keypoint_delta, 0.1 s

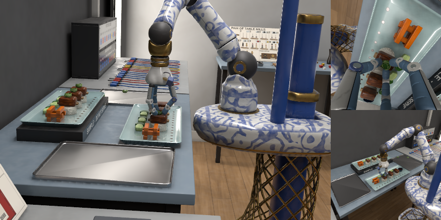R -5 374 1406, 2 100 0, -99 2 14, 19, tips 0 -18 146, 15 9 145, -15 9 145. Base. Camera 450, 1 26 97, 100 -5 0

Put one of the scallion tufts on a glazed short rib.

R500501500504499500495499501t500497500i502501500m498501500 B500500500
